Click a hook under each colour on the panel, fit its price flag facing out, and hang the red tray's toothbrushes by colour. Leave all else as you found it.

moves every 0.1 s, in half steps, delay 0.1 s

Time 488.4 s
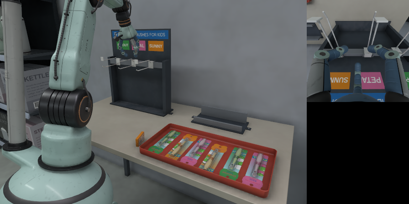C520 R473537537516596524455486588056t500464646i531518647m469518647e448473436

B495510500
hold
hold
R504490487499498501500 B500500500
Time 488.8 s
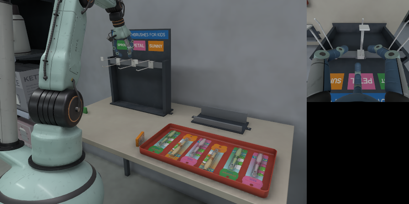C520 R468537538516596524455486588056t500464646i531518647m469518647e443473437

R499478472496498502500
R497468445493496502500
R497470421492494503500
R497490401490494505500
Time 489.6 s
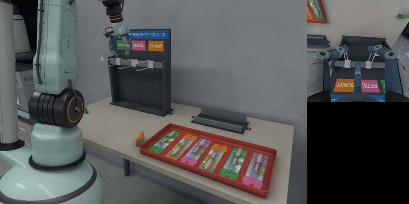C520 R467535509511598517450491586056t500464646i531518647m469518647e439465414

R514584409492504506500
R520590417492506506500
R524594421493510504500
R527598427493512504500
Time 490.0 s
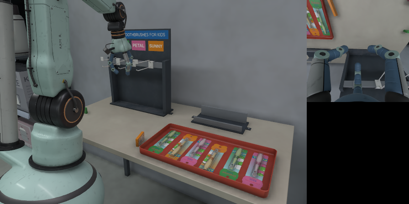C520 R469553488507599511453493588056t500464646i531518647m469518647e435464403

R532598431493514504500
R534600434493516504500
R537600436494516503500
R540604436494518503500
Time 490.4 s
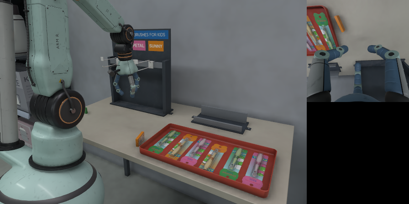C520 R476575472503600507462495592056t500464646i531518647m469518647e434464406

R539600441494518503500
R536594444494516503500
R534582449493514502500
R524560462494512500500
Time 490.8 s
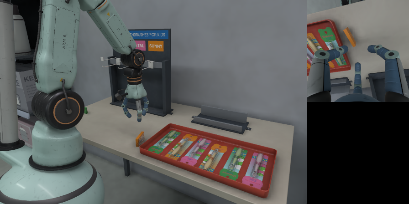C520 R484597458501600503475498597056t500464646i531518647m469518647e443467418

R516540477497508500500
R507518490
hold
R500500500
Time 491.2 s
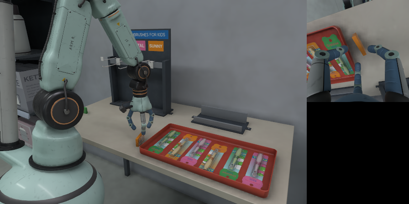C520 R488606452500600500481500598056t500464646i531518647m469518647e451470424

hold
R500502500t500504500i496497500m504498500
R499506499
R494514497t500504500i496497500m504498500
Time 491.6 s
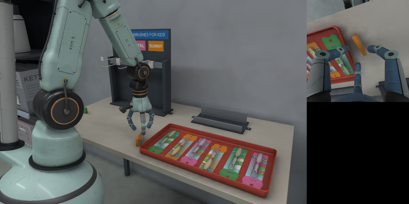C520 R488607452500600500481500598053t500466646i530517647m470517647e451470424

R494524497t500504500i496498500m504498500
R494530497500502500500t500504500i495498500m504498500
R497530497t500504500i496498500m504498500
R499528499t500504500i496497500m504498500
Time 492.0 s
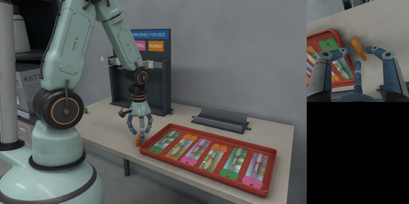C520 R486612452500600500481500598042t500471646i525514647m475515647e454471426

R500522500t500504500i496497500m504498500
R500514500t500504500i496497500m504497500
Rt500504500i495498500m504497500
Rt500504500i495498500m504497500
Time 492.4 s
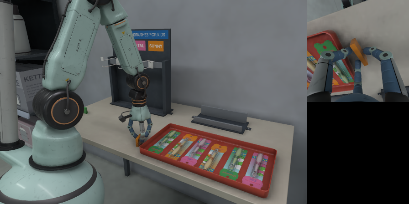C520 R486616452500600500481500598032t500476646i520511647m479512647e457474430

Rt500504500i495498500m504498500
Rt500504500i495497500m504498500
Rt500504500i495497500m504498500
Rt500504500i495497500m504498500
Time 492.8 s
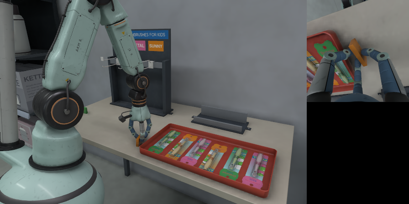C520 R486616452500600500481500598021t500481646i515509647m483509647e457474430

Rt500502501i500499500m505497500
Rt500499500m505497500
Rm506497500
Rt500501499i497498498m502500499
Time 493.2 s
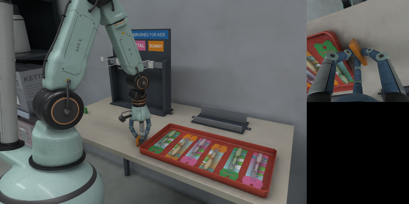C520 R486616452500600500481500598018t500482647i516508648m487507647e457474430

Rt500506499i492496497m505498497
Rt500509497i488494494m509496494
Rt500510496i486493493m512494493
Ri486493493m511495494
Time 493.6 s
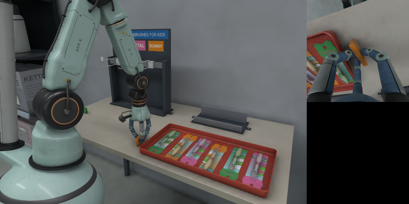C520 R486616452500600500481500598013t500486646i515508647m489504646e457474430

Rt500506497i486492493m509498496
Ri487492493m508501497
Rt500504498i487491493
Rm508502497
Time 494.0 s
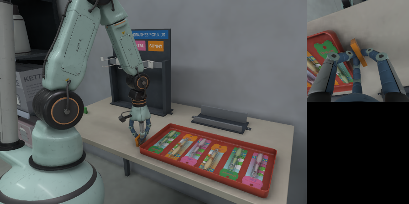C520 R486616452500600500481500598009t500488645i514508647m491501644e457474430

hold
R500494500
R500484500i487490492m508503497
R499468504500506500500
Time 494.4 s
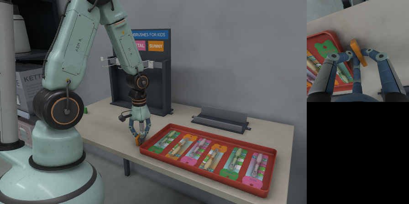C520 R486615452500600500481500598009t500488645i514508647m491501644e457474429

R496450513500514500500
R492434523501526501500m508504498
R490420534501536501500
R487410543499544501500
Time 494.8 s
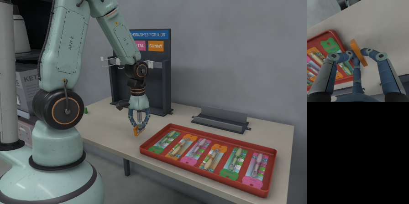C520 R485603455500600501496499600009t500488645i515508647m491502644e449469423

R488404549499552501500
R486404550500554503500
R485404551501554501500i486490492m508505498
R486402553500556500500
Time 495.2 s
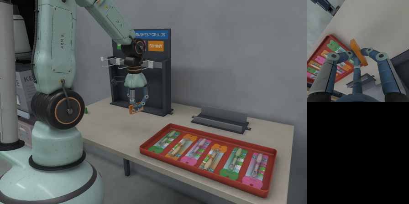C520 R482582466500600500534500594009t500488645i515508647m491502644e439466414

R486402553499558501500
R486402556500558503500t500505498i486493493m507498496
R488408557501558501500
R491410560501560501500
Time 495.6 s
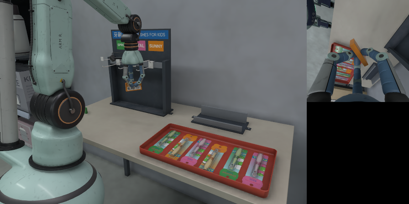C520 R480561478500600500570500572009t500488645i515508647m491502644e436465409

R491410565500562503500
R493414570499562501500
R497420574499564501500i487491493m508501497
R500432571500562500500
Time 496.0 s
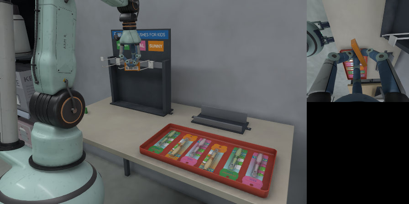C520 R478541492500600499595500532009t500488645i514509647m491501644e439465413

R502446565500554500500
R500464550501540501500
R501480534501526501500
R502492515500512500500i488490493m508502497
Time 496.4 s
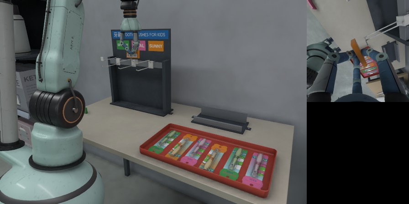C520 R478530504500600499600500497009t500488645i514509647m491501644e443468424

hold
hold
hold
R504504507507498498500
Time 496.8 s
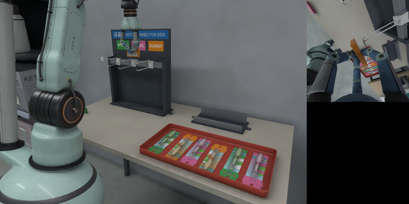C520 R478530505500600499600500493009t500488645i515508647m491501644e444469426

R509508514513496495500
R512512514515494495500i488490493m508503498
R513516515515492495500
R509518511511494497500
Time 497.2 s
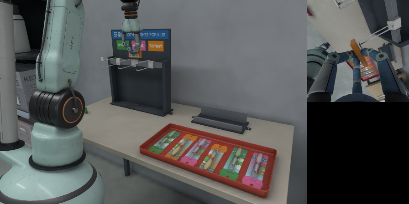C520 R480532508502600508600498497009t500488645i515508647m492501644e443468424

R503518506506498497500
R501520501
R500520500
R501518501
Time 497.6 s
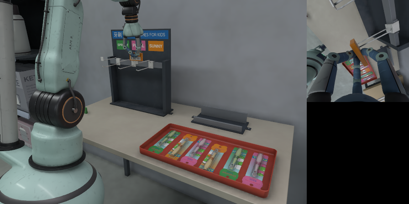C520 R481536509504599512600496499009t500488645i515508647m492501644e443468422

R500512500
R500506500m509504497
hold
hold
R501502501t500502499i493495497m504501499
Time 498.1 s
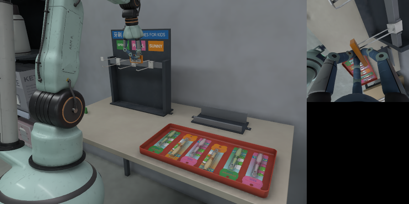C520 R481538509504599512600496498009t500488645i515508647m492501644e443468422

R501504501t500499500i499500500m500499500
Rt500498500i502501500m498501500
Rt500496500i504502499m496503500
R500500500t500489501i508505499m488509501
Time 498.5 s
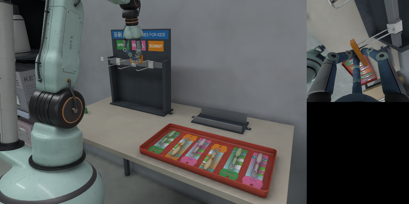C520 R481538509504599512600496498012t500487645i517509648m491501644e443468423

R499492499t500475501i517511498m475518501
R498478496t500481501i513508499m480515502
R494468495i508505500m487510502
R479458497m496503501
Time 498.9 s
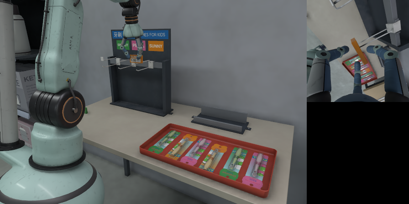C520 R481535509504599512600496498053t500465646i530517646m471516646e443468422

R457458496499502501500
R428474498497504503500
R405494499497504503500
R392520498496504502500
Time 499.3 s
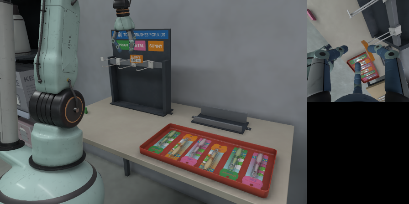C520 R469529508503599511600497496056t500464646i531518647m469518647e441467419

R391542497494504503500
R392560495496504504500
R401572495497504503500
R405582493497504503500
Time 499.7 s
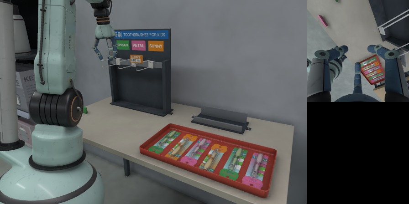C520 R446538507503600508600497493056t500464646i531518647m469517647e439466416

R408588493497502503500
R413590493497502503500
R415594492497502503500
R418594492497502503500
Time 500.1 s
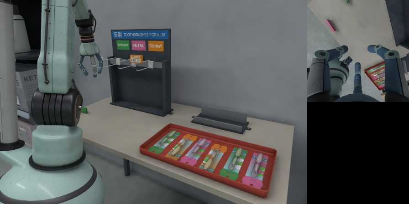C520 R426558506503600505600498491056t500464646i531518647m469517647e438467420

R419596493497502503500
R419600493497504503500
R420596491497504503500
R419598490497504503500
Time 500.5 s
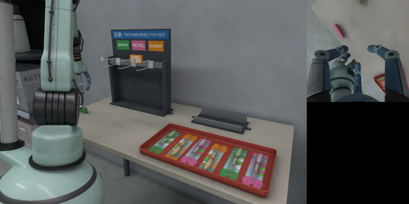C520 R408579504502600503599498489056t500464646i531518647m469517647e434470431

R420598491497504503500
R426590494499504504500
R436578492499504504500
R453558495
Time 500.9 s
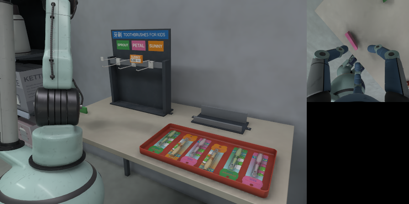C520 R391599502501600501599500486056t500464646i531518647m469517647e425476445

R472536498499502501500
R486518498
hold
hold
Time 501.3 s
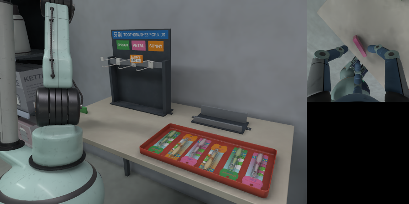C520 R385606501500600499599500485056t500464646i531518647m469517647e419481451

hold
hold
R501506501501500499500t500504500i495498500m505498500
R501516501
R503526500t500504500i495497500
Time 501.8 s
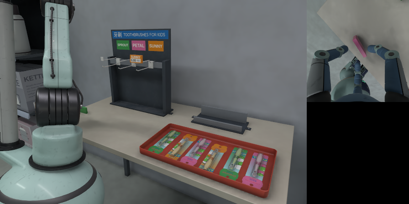C520 R386607501500600500599500485055t500465646i531517647m469517647e419481451

R504532501t500504500i495497500m504498500
R504532501501500499500t500504500i495497500m504497500
R501528499t500504500i495497500m504497500
R499520499t500504501i495497500m504497500
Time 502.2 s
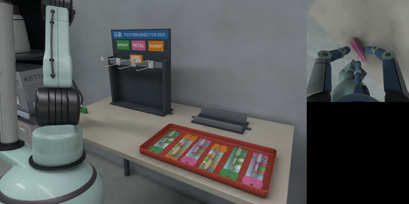C520 R386613501501600500599499485042t500471646i524514647m475515647e418483455

R500514500t500504501i495497500m504498500
Rt500504500i495497500m505498500
R500502500t500506500i495497500m505498500
Rt500506500i495497500m505498500
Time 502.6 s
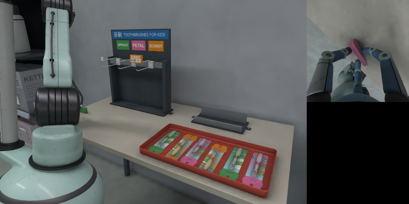C520 R386616501501600501599499485031t500475647i519511647m479512647e417485457

Rt500505500i495497500m504497500
Rt500506500i495497500m504497500
Rt500506500i499499500m505497500
Rt500502499i497498498m502499499
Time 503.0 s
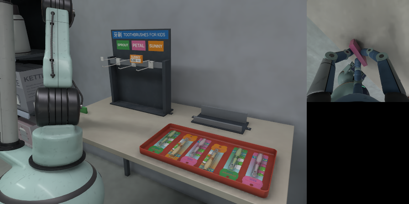C520 R386616501501600501599499485020t500481647i514508647m484509647e417485457

Rt500503498i492495496m506498497
Rt500505496i487492493m509496495
Rt500508496i486492492m510496494
Ri487493493
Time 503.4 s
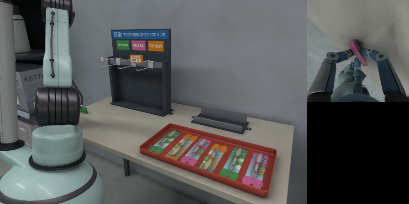C520 R386616501501600501599499485015t500484646i514508647m486507646e417485457

Rt500506497m508500496
Ri489492494m507501498
Rt500505498m507502499
Ri489491493m508503498
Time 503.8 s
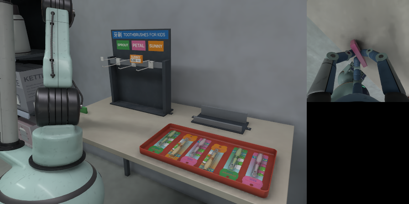C520 R386616501501600501599499485012t500486645i513508647m488504644e417485457

hold
hold
R500492500
R501482501
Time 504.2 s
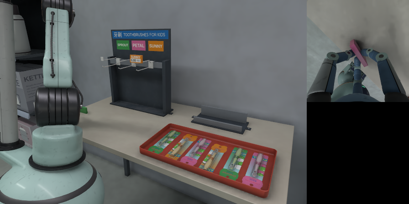C520 R386616501501600501599499485013t500486645i514508647m489505645e417485457

R510464501
R521446503500498500500i488490493m507503498
R539426509500496500500
R553416511
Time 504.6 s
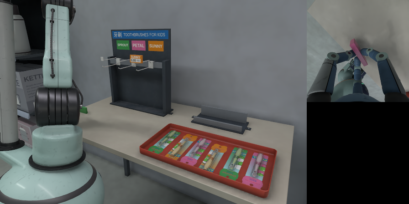C520 R389609502501600501599499485011t500487645i515507647m489505644e420481452

R564410513500498500500i486494493m506497497
R567408516500496500500
R570406516499496499500
R570404516
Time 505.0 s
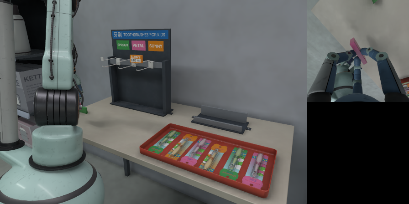C520 R401590505500600501599500488011t500488645i515507647m490504644e429474440

R570406516499498499500m506500497
R571408517
R571410520499498499500
R571410520i487492493m506502498
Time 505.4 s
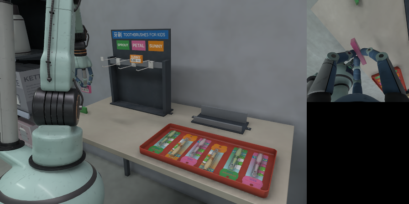C520 R417569508500600501599500490011t500488645i515507647m490503643e435470431

R573410521500498500500
R574412523500498500500
R576416527499498499500
R576420533
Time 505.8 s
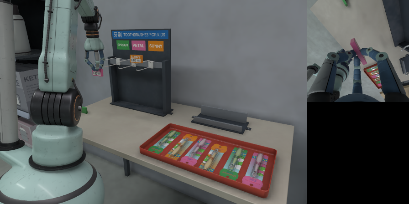C520 R433549513500600501600500491011t500488645i515507647m490503643e438469427

R575428534499498499500
R566442532
R549460527
R532476519501498499500t500504498i487491493m506503498
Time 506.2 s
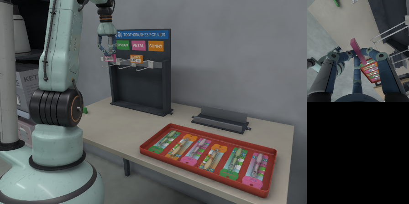C520 R449533520500600500600500492011t500488645i515507647m490503643e440471433

R516488509
hold
hold
hold
